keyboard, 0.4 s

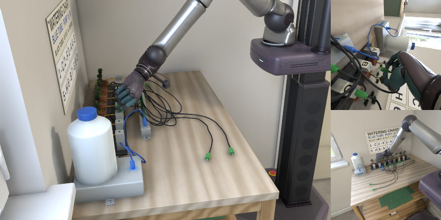R -190 510 1066, -79 60 -12, 15 -1 -99, 2, tips 18 34 106, 19 57 107, 6 45 62, -10 43 55, -22 42 51. Base. Camera 1493, -2 44 90, 100 5 0

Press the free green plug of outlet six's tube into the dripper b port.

> a2 w1 x1 thumb 0 -6 3 index -1 4 3
